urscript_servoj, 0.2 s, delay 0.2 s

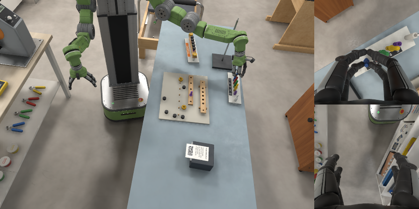R joints 11 -29 69 74 119 149 18, 422 -263 62, 0 0 -100, 0 100 0, 126, tips 18 -74 147, 18 74 147, -18 74 147, -18 -74 147. L joints 53 41 28 29 157 92 -130, 503 721 86, 26 22 -94, 65 -76 0, 0, tips 18 7 146, 18 -7 146, -18 -12 147, -18 12 147. Torso joints 694. Base. Camera 1382 -35 1143, -56 15 -82, 18 98 5
servoj([0.1938, -0.5125, 1.2032, 1.2867, 2.0745, 2.6056, 0.3095]) # right
rq_move(0) # right
set_thumb([0.018, -0.074, 0.147]) # right
set_index([0.018, 0.074, 0.147]) # right
set_middle([-0.018, 0.074, 0.147]) # right
set_ring([-0.018, -0.074, 0.147]) # right
servoj([0.9187, 0.7112, 0.4813, 0.4979, 2.7360, 1.6095, -2.2706]) # left
rq_move(255) # left
set_thumb([0.018, 0.007, 0.146]) # left
set_index([0.018, -0.007, 0.146]) # left
set_middle([-0.018, -0.012, 0.147]) # left
set_ring([-0.018, 0.012, 0.147]) # left
set_torso([0.694])
set_base([0.000, 0.000, 0.0000])

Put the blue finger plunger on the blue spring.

servoj([0.9187, 0.7103, 0.4812, 0.4984, 2.7368, 1.6083, -2.2700]) # left
rq_move(232) # left
set_thumb([0.018, 0.015, 0.147]) # left
set_index([0.018, -0.016, 0.147]) # left
set_middle([-0.018, -0.016, 0.147]) # left
set_ring([-0.018, 0.016, 0.146]) # left
